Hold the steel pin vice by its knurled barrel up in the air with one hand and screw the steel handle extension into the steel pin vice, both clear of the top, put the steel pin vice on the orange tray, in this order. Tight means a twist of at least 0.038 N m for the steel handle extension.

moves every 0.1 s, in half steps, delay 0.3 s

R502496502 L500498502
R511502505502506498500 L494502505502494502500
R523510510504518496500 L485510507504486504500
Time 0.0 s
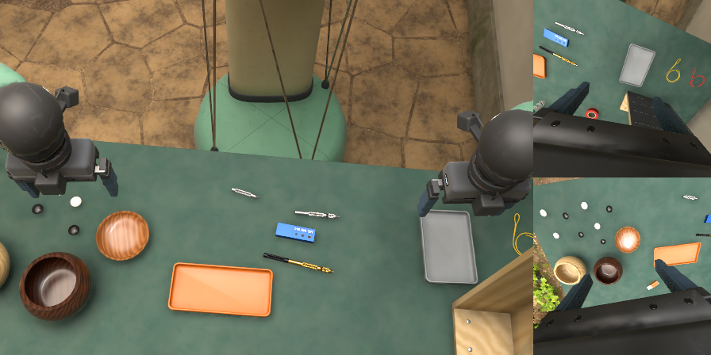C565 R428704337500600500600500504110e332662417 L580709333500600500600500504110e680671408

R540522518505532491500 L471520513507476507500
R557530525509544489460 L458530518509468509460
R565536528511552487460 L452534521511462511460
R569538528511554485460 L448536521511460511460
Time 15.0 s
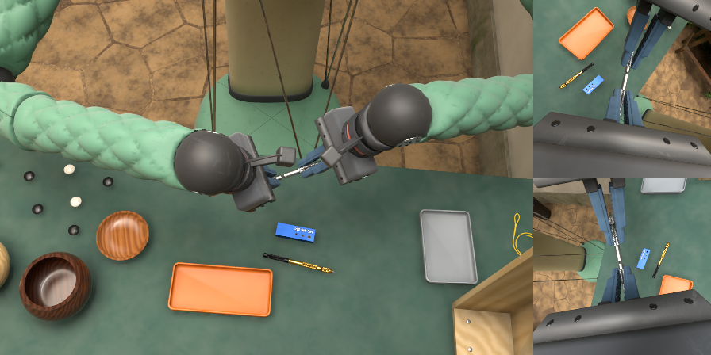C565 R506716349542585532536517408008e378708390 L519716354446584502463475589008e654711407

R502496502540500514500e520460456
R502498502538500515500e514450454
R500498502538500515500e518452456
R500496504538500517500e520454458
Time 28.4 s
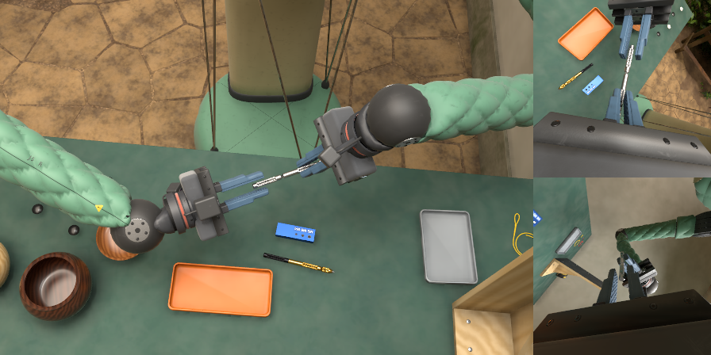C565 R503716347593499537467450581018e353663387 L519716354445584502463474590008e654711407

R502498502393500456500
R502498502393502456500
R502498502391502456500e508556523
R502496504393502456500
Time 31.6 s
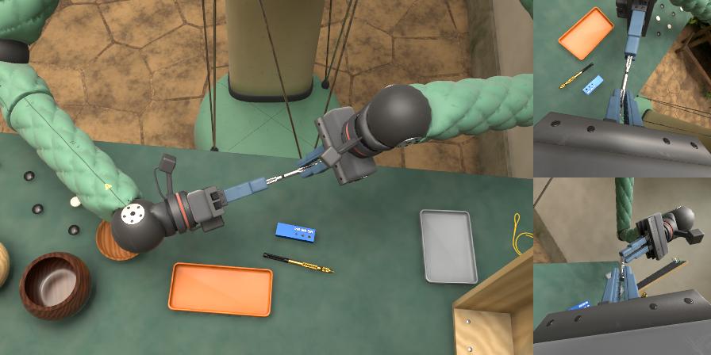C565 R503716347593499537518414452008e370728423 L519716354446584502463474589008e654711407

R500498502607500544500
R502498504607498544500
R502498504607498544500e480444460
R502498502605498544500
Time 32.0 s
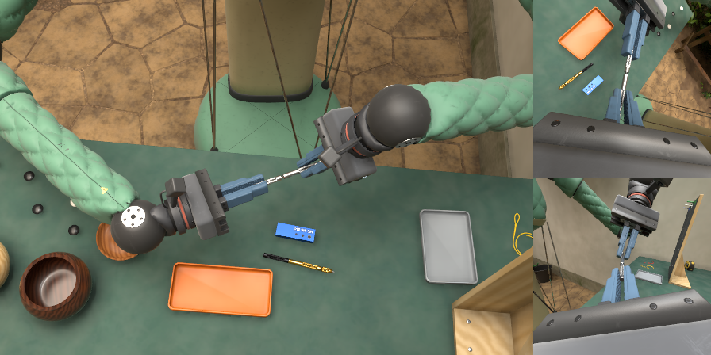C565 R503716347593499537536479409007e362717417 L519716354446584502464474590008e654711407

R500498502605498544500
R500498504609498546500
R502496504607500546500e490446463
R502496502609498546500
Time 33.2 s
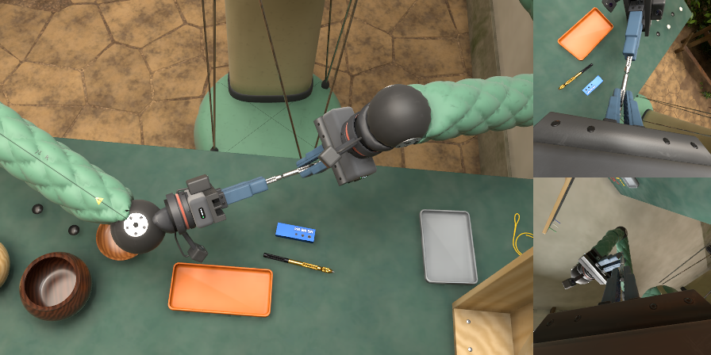C565 R503716347593499537476575562007e352683398 L519716354445584502464474590008e654711407

R502498502607498544500
R500496502609498546500
R500496502607498544500e516444460
R502496502607498544500
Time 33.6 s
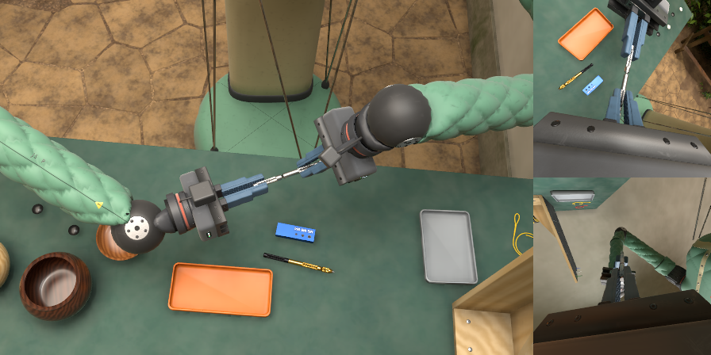C565 R503716347593498537463500593007e352672392 L519716353445584502464474589008e654711407

R502498502607498544500
R502496502607498544500
R500498502609498546500
R502496502607498544500e530440459
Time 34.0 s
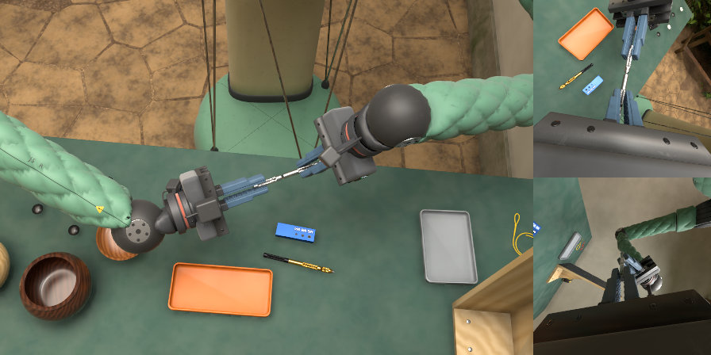C565 R503716347593499537474427563007e354661385 L519716353445584502463474589008e654711407

R502498502607500544500
R502498502609500544500
R500498502600498541510
R500498502565498528500
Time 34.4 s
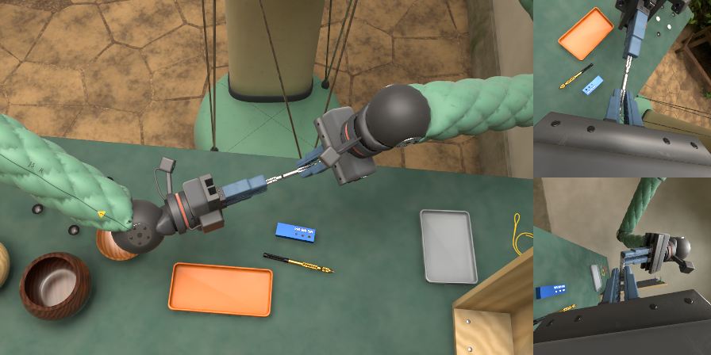C565 R503716347593499537502400491008e358649378 L519716353445584502463474589008e654711407

R500498502525500512500
hold
R500496504500500500500
hold
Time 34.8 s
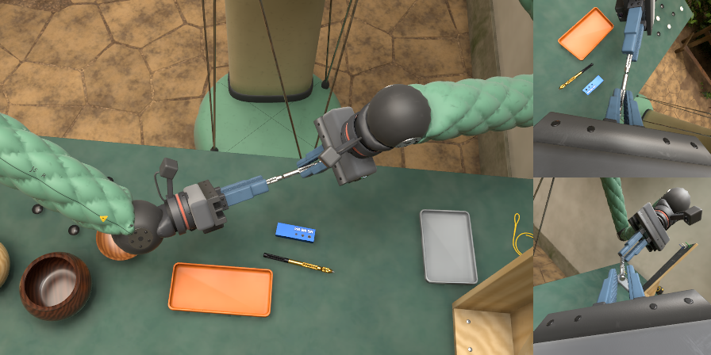C565 R503716347593499537524425438018e363638372 L519716353445584502464474589008e654711407

R502498502
hold
hold
hold
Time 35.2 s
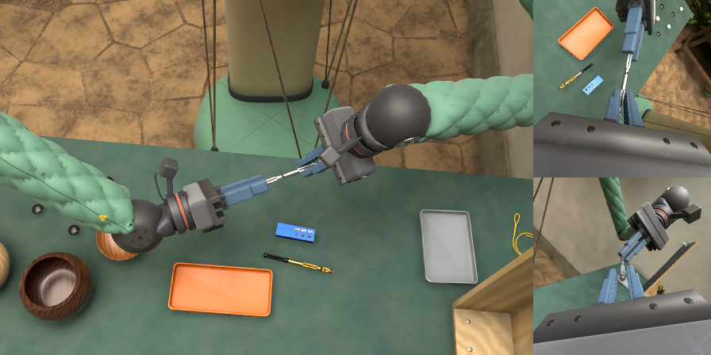C565 R503716347593499537524426438018e363637372 L519716354445584502463474589008e654711407

R500496504456500482500e496524504
R500496504414502466500
R500498502394502458500
R500498502389500456500
R500498502391500456500
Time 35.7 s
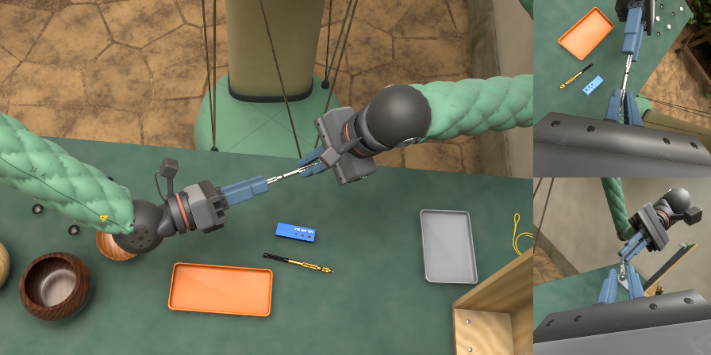C565 R503716347593499537520418446018e363639373 L519716354445584502464474589008e654711407

R502498502393502456500
R502498502391502454500e490562525
R500496502393502456500
R500496502393502456500
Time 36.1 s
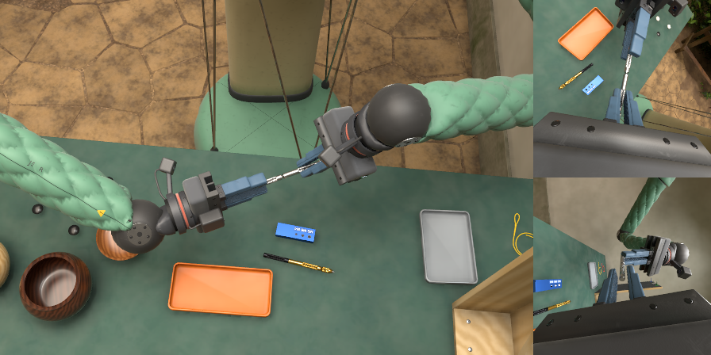C565 R503716347593499537492402519018e357651380 L519716354446584502463474589008e654711407

R500498502393502456500
R502498502391502456500
R502498502391502456500
R502498504391502456500e504554522
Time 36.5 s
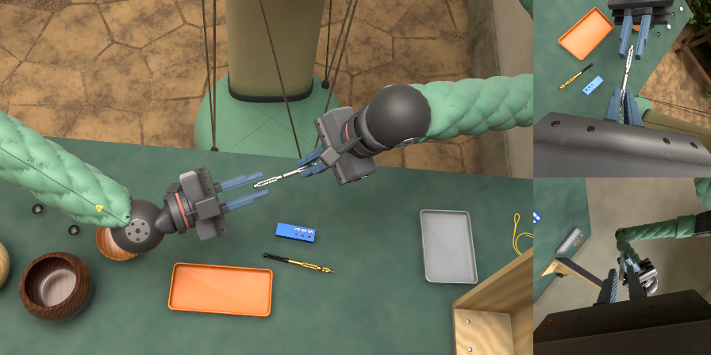C565 R503716347593499537467450580018e353663387 L519716354445584502464474590008e654711407

R502496502394502458500
R502496502394502458500
R502498502391502456500
R502498504393500456500
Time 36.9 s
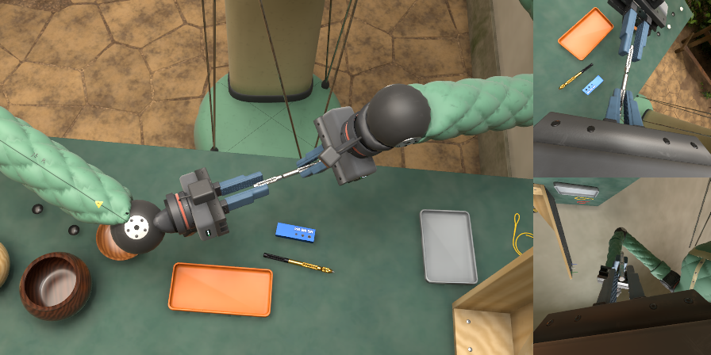C565 R503716347593499537465532588018e352675393 L519716354445584502463474589008e654711407

R502498504393500456500e514554521
R502498502391502456500
R502498502391502456500
R500498502393502456500
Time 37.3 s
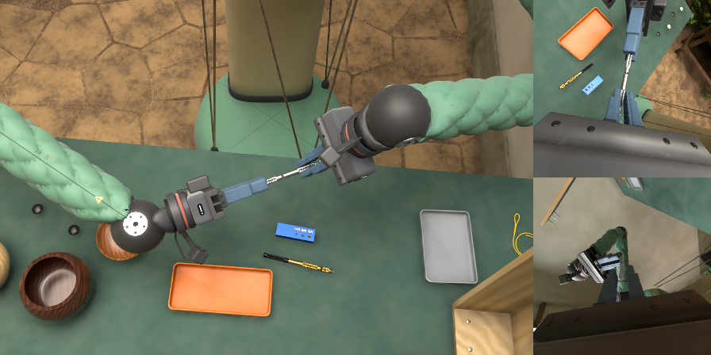C565 R503716347593499537486591538018e352686399 L519716354445584502463474589008e654711407

R502496502391502454500e520558524
R502496502391502456500
R502496502394500458500
R500498504391500456500
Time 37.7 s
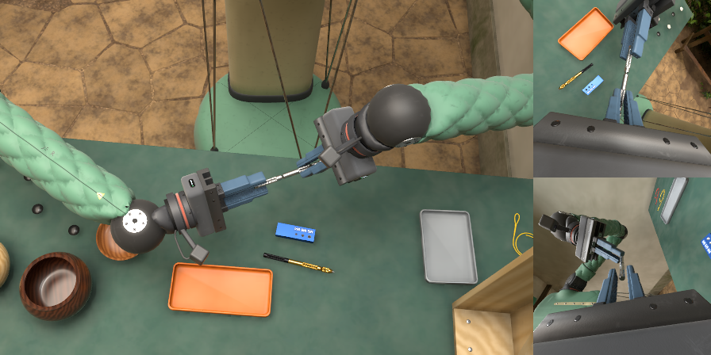C565 R503716347593499537516591462018e354697406 L519716354445584502463474589008e654711407

R502498504393500456500
R502498502393502456500e534558525
R502498502391502454500
R502498502393500456500
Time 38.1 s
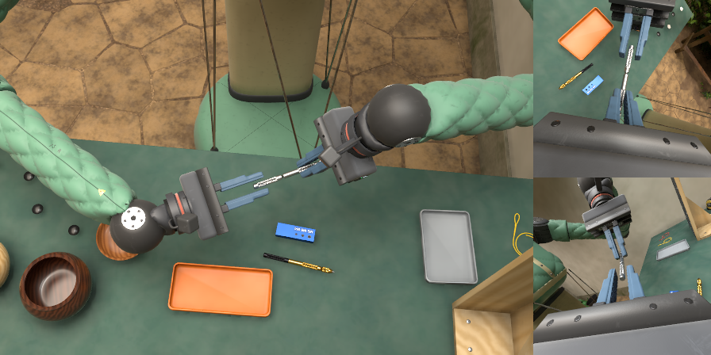C565 R503716347593499537535530412018e358708412 L519716354445584502463474589008e654711407

R502498504391500456500e544558524
R502496502391502456500
R502498502400502459500
R502498504437500474500
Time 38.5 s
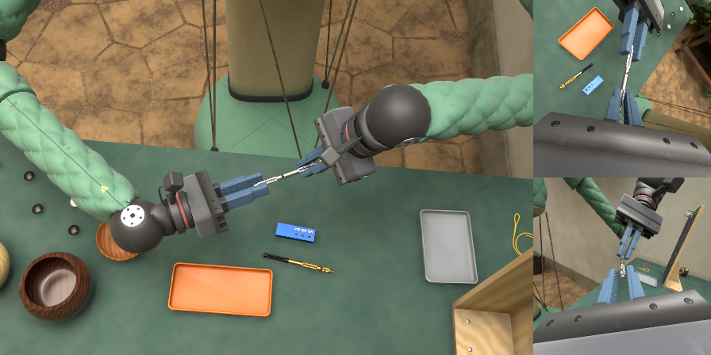C565 R503716347593499537531450419018e365720419 L519716354445584502463474590008e654711407

R500498502475500490500
hold
hold
R502496502500498500489
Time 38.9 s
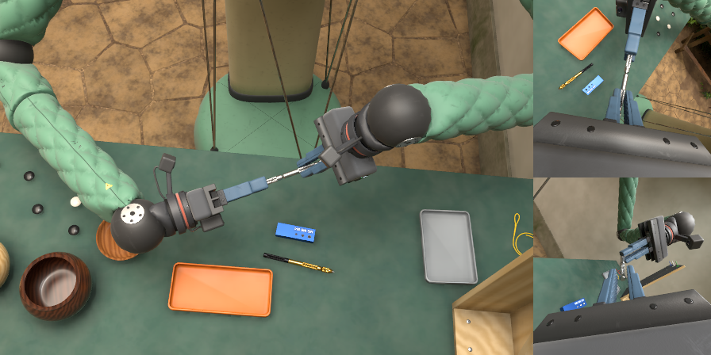C565 R503716347593499537511406469018e372730424 L519716354445584502464474589008e654711407

hold
hold
R502496502508500503500
R502496502544500518500e486478479
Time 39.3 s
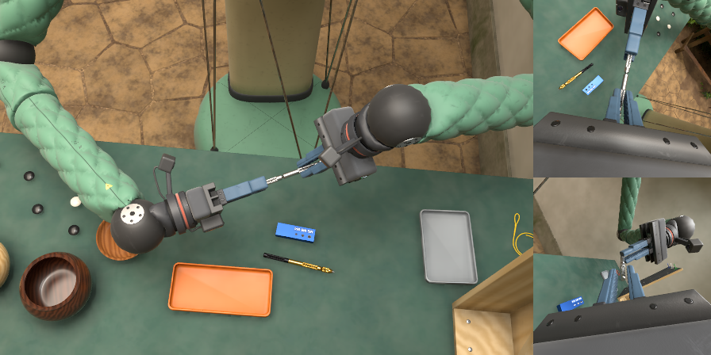C565 R503716347593499537510405471017e372730424 L519716354445584502463474589008e654711407

R500496502581498532500
R500498502602498541500
R500498502607498544500e468446461
R500498504607498544500
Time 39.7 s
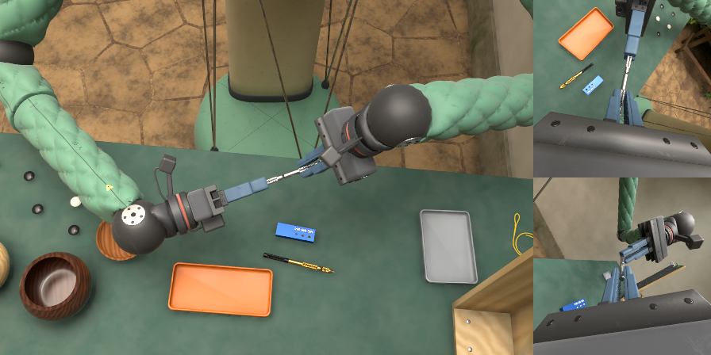C565 R503716347593499537515410460008e371728423 L519716354445584502463474589008e654711407

R500496504605498544500
R502498504607498546500
R502498502605498544500e480444460
R502498502607498546500
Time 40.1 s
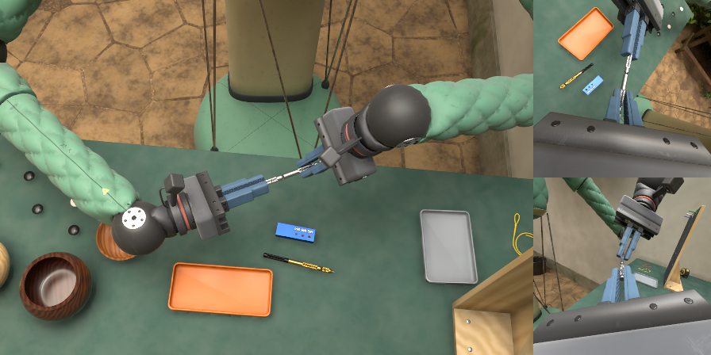C565 R503716347593498538535469412008e363717416 L519716354445584502464474589008e654711407

R500496502609498546500
R500498504605498544500
R502498504607498546500
R502496502609498546500e492444459
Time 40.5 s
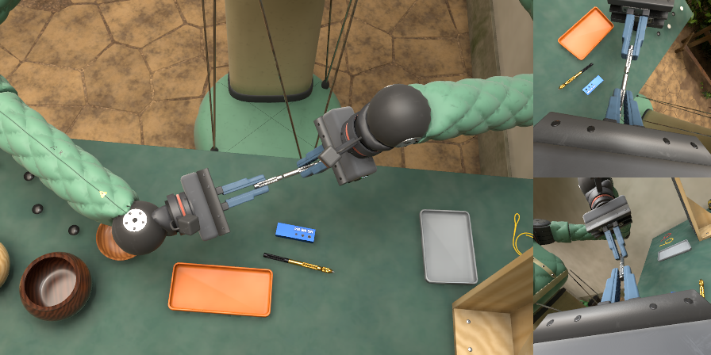C565 R503716347593498537533550420008e357705410 L519716354446584502463474589008e654711407

R502496502605498544500
R500496502607498546500
R500498504607496544500
R500498504607498544500e505452463
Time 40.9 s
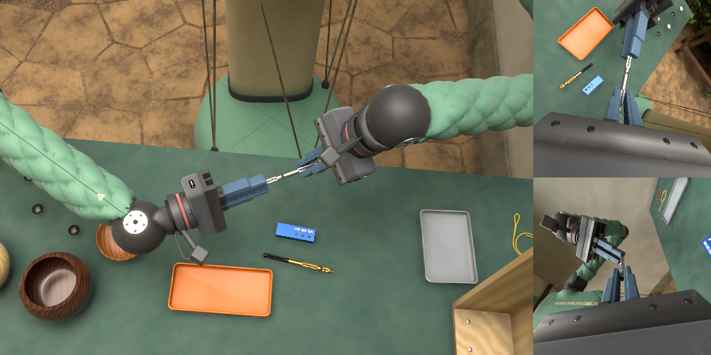C565 R503716347593498537510598481008e354694404 L519716354446584502464474589008e654711407

R502498504607498544500
R502496502607498546500
R502498502607496544500e510448459
R502496502607498544500
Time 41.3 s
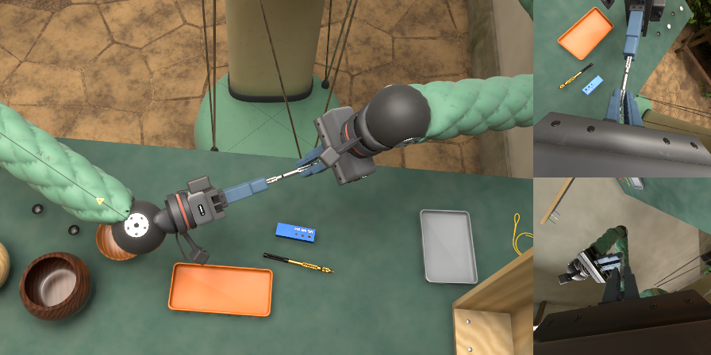C565 R503716347593498537480581554008e352684398 L519716354446584502464474589008e654711407

R502496502607498544500
R500496502607498544500
R500496502605498544500
R502496502607498544500e520446460
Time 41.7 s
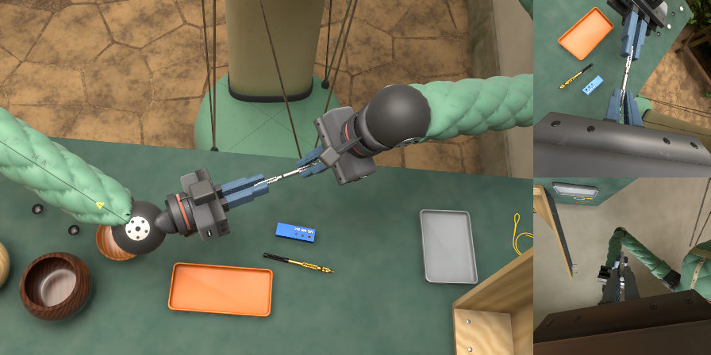C565 R503716347593498537463511592008e352672391 L519716353446584502463474589008e654711407

R502496502609498544500
R502498502607498544500
R500498502605498544500
R500496502609498544500e534440457
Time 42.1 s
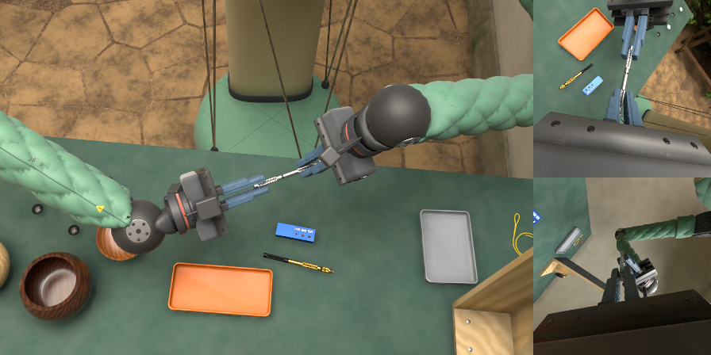C565 R503716347593499537471434569008e354661385 L519716353445584502463474589008e654711407

R500496504609498544500
R502498502607498544500
R502498502598498541510
R500496502565498526500
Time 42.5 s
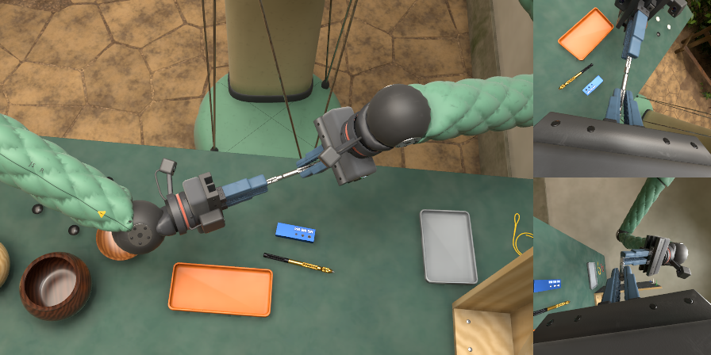C565 R503716347593498537498400500008e358649378 L518716354445584502463474589008e654711407

R500496502525498512500
hold
hold
hold
